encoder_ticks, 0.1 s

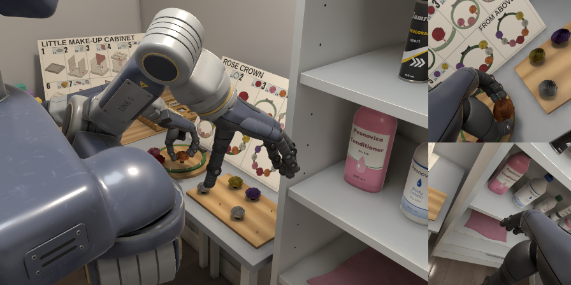R joints -62 97 23 127 -113 -111 -48, 300 -210 337, 0 0 -100, 91 -42 0, 96, tips 15 -12 123, 21 106 124, 4 106 125, -13 107 122, -28 104 102. L joints 52 69 -78 96 54 -70 26, 557 201 100, 0 0 -100, -97 25 0, 35, tips 15 -21 124, 24 -70 125, 7 -70 125, -10 -42 56, -22 -42 51. Torso joints 520. Base. Camera -132 -530 678, 66 59 -48, 67 -75 0
1338,3152,2306,3491,768,785,1497,96,15,-12,123,21,106,124,4,106,125,-13,107,122,-28,104,102,2640,2836,1163,3142,2665,1254,2346,35,15,-21,124,24,-70,125,7,-70,125,-10,-42,56,-22,-42,51,520,0,0,2048

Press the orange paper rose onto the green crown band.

1339,3152,2306,3491,768,786,1497,96,15,-12,123,21,106,124,4,106,125,-13,107,122,-28,104,102,2690,2838,1168,3111,2707,1275,2264,20,16,-31,123,23,-64,124,6,-65,124,-10,-42,56,-21,-41,51,521,0,0,2048
